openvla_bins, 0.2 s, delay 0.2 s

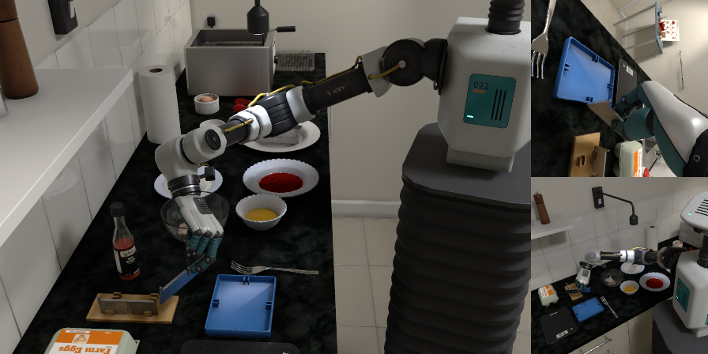R -141 176 1131, -28 95 13, 82 31 -49, 0, tips 15 39 124, 25 52 126, 6 54 125, -10 43 56, -22 42 51. Base. Camera 818, -3 -87 -50

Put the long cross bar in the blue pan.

154 129 132 129 95 114 0 128 128 128 128 128 128 128 128 128 128 128 128 128 128 128 128 128 128
